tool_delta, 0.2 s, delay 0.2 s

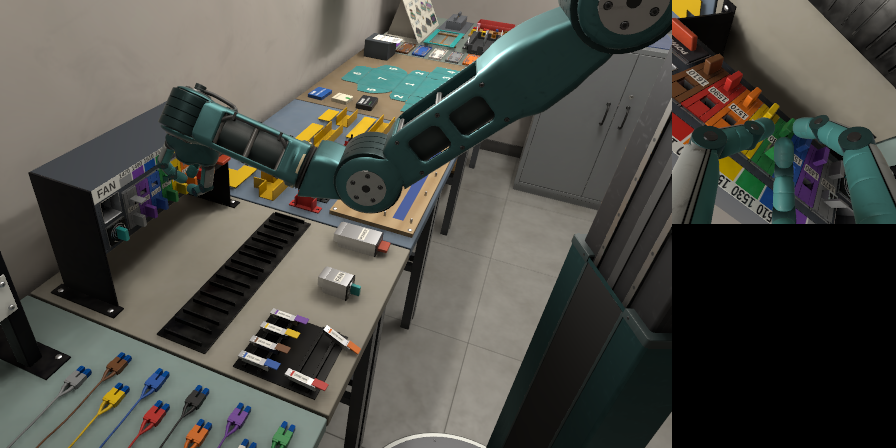R -239 487 804, -33 88 33, -29 24 -93, 13, tips 0 -19 152, 16 9 152, -6 3 147. Base. Camera 684, 4 58 82, 100 -7 0

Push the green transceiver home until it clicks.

R536506486500500500529t500500500i500500500m462522512 B500500500
